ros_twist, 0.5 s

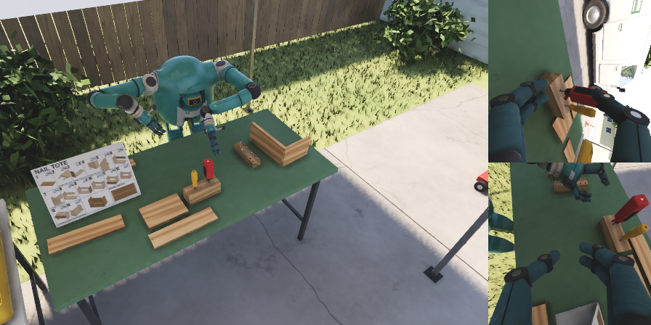R 466 -275 298, 10 60 -79, 100 -5 9, 28, tips 0 -23 146, 12 22 147, -12 22 147. L 596 -18 181, 88 -9 -47, 45 -17 88, 65, tips 0 42 145, 12 -41 147, -12 -41 147. Base. Camera 1858 -517 1359, -65 34 -68, 43 90 5

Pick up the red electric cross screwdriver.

right_twist: {linear: {x: 0.000, y: 0.000, z: 0.000}, angular: {x: 0.00, y: 0.00, z: 0.00}}
right_gripper: {position: 0.028}
right_thumb: {thumb_x: 0.000, thumb_y: 0.000, thumb_z: 0.000}
right_index: {index_x: 0.000, index_y: 0.000, index_z: 0.000}
right_middle: {middle_x: 0.000, middle_y: 0.000, middle_z: 0.000}
left_twist: {linear: {x: 0.025, y: -0.053, z: -0.014}, angular: {x: 0.66, y: -0.18, z: -0.19}}
left_gripper: {position: 0.066}
left_thumb: {thumb_x: 0.000, thumb_y: 0.000, thumb_z: 0.000}
left_index: {index_x: 0.000, index_y: 0.000, index_z: 0.000}
left_middle: {middle_x: 0.000, middle_y: 0.000, middle_z: 0.000}
cmd_vel: {linear: {x: 0.000, y: 0.000}, angular: {z: 0.000}}
